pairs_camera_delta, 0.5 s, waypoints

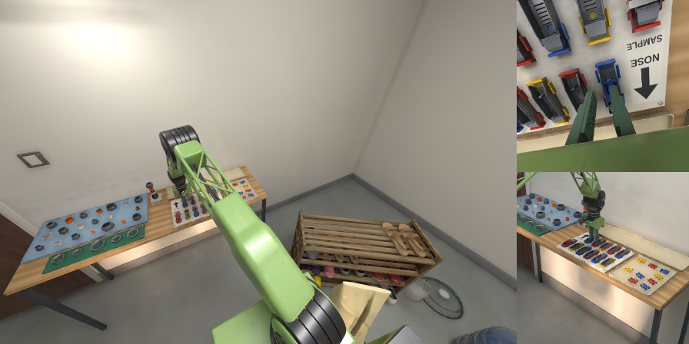R -508 207 1220, -1 79 61, -89 27 -36, 23. Base. Camera 930, 0 -79 -61

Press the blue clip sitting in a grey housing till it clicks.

position x=+7 y=-9 z=-6 rotation rx=+0.0 ry=-1.4 rz=-1.4 grip=+1
